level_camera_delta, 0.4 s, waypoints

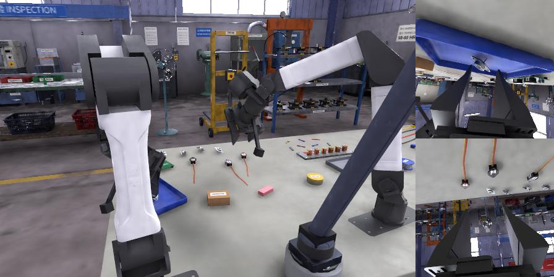R 112 304 841, -22 69 69, -94 5 -35, 57. L -166 383 656, 43 72 54, -77 -1 64, 42. Camera 1233, 0 33 94, 100 1 0

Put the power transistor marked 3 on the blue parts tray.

R500500500500500500499 L502487496497500499509
